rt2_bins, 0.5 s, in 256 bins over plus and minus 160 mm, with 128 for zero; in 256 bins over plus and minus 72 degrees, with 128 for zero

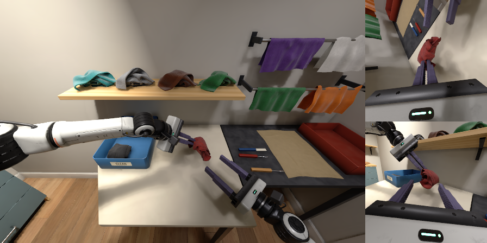R 443 -137 132, 78 63 0, 63 -78 -7, 85. L 543 -42 161, 38 -62 -69, -66 35 -67, 6. Base. Head 0 38. Camera 157 0 576, 79 0 -61, 0 -100 0

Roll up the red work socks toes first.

0 129 129 128 128 128 128 86 128 128 128 128 128 128 246 128 128 128 128 128
